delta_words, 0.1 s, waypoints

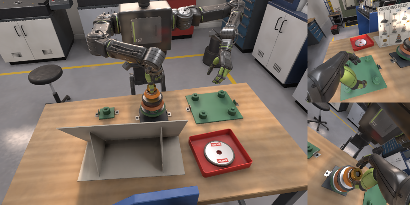R -33 531 723, 2 100 2, -9 -1 100, 48, tips 15 15 125, 24 78 126, 6 78 125, -10 40 66, -21 40 59. L 273 568 836, -46 88 -10, -22 0 98, 62, tips 15 -8 124, 24 -85 125, 6 -85 126, -10 -40 66, -21 -40 59. Base. Camera 723, -3 66 75, 100 4 0

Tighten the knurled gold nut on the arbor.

R left 1 near 1 tipnear 1 ccw 14 tipleft 1 close 14t500508500i500491500m500495500r500500500l500500500 L right 0 tipaway 0 close 1t500500500i500500500m500499500r501500499l501501499 B500500500
